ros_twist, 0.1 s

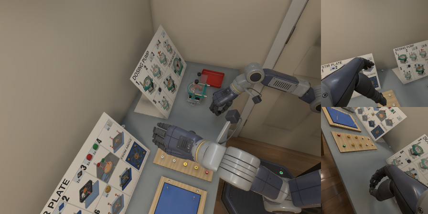R 417 -102 865, 0 0 -100, 83 56 0, 11, tips 14 33 124, 24 59 125, 6 60 125, -10 43 56, -22 41 51. L 523 194 1107, 30 -47 -83, -95 -11 -29, 96, tips 15 12 123, 21 -106 124, 4 -106 125, -13 -107 122, -28 -104 102. Base. Camera 416 454 1635, 30 -51 -81, -92 -38 -9

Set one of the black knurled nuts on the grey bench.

right_twist: {linear: {x: -0.019, y: 0.006, z: -0.085}, angular: {x: 0.00, y: 0.00, z: -0.72}}
right_gripper: {position: 0.000}
right_thumb: {thumb_x: 0.000, thumb_y: 0.000, thumb_z: 0.000}
right_index: {index_x: 0.000, index_y: 0.000, index_z: 0.000}
right_middle: {middle_x: 0.000, middle_y: 0.000, middle_z: 0.000}
right_ring: {ring_x: 0.000, ring_y: 0.000, ring_z: 0.000}
right_little: {little_x: 0.000, little_y: 0.000, little_z: 0.000}
left_twist: {linear: {x: 0.000, y: 0.000, z: 0.000}, angular: {x: 0.00, y: 0.00, z: 0.00}}
left_gripper: {position: 0.096}
left_thumb: {thumb_x: 0.000, thumb_y: 0.000, thumb_z: 0.000}
left_index: {index_x: 0.000, index_y: 0.000, index_z: 0.000}
left_middle: {middle_x: 0.000, middle_y: 0.000, middle_z: 0.000}
left_ring: {ring_x: 0.000, ring_y: 0.000, ring_z: 0.000}
left_little: {little_x: 0.000, little_y: 0.000, little_z: 0.000}
cmd_vel: {linear: {x: 0.000, y: 0.000}, angular: {z: 0.00}}
